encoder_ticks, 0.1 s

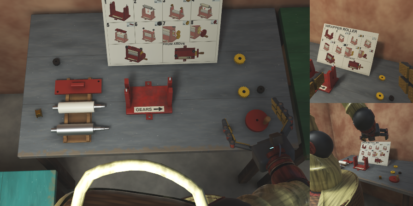R joints 76 -26 31 144 89 65 25, 336 -197 362, 93 2 -37, 7 -99 14, 132. Torso joints 244. Base. Camera -1 155 1414, 37 -10 -92, -25 -97 0
2918,1751,2399,3691,3059,2791,2334,132,244,0,0,2048

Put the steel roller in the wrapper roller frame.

2918,1751,2399,3691,3059,2790,2335,132,244,38,-3,2048
